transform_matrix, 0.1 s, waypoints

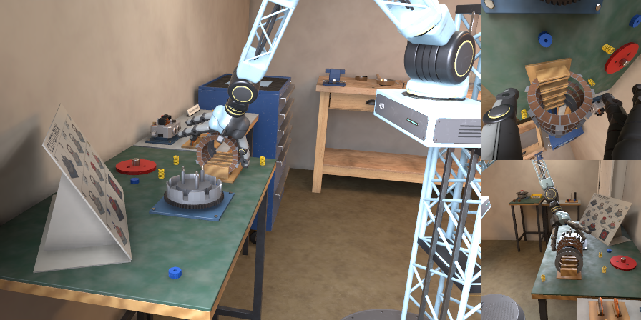R 629 -177 957, 22 -54 -81, 89 -23 39, 152, tips 0 -93 176, 30 124 157, 0 90 178, -30 124 157. Base. Camera 664 1191 1353, -7 -95 -30, -100 6 3
matrix: 0.401 0.890 0.217 0.629 0.806 -0.230 -0.545 -0.177 -0.435 0.394 -0.810 0.957; gripper: 0.152; thumb: 0.000 -0.093 0.176; index: 0.030 0.124 0.157; middle: 0.000 0.090 0.178; ring: -0.030 0.124 0.157
base: 0.000 0.000 0.000

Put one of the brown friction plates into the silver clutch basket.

matrix: 0.408 0.887 0.215 0.633 0.804 -0.238 -0.545 -0.184 -0.432 0.395 -0.811 0.945; thumb: 0.000 -0.092 0.176
base: 0.000 0.000 -0.001
